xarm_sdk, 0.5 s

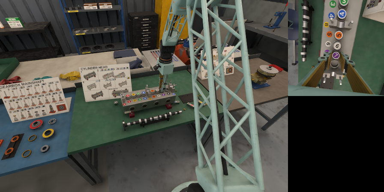R 791 -174 960, 0 0 -100, 100 1 0, 30. Base. Head -16 43. Camera 60 187 1621, 70 -20 -68, -27 -96 0
arm.set_servo_cartesian([790.7, -173.7, 960.4, -179.9, 0.0, 90.4])
arm.set_gripper_position(145)
base.move(0.0, 0.0, 0.0)
head.move(-16.0, 43.1)

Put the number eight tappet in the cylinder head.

arm.set_servo_cartesian([790.8, -173.7, 971.4, -179.9, 0.0, 90.4])
arm.set_gripper_position(233)
base.move(0.0, 0.1, 0.0)
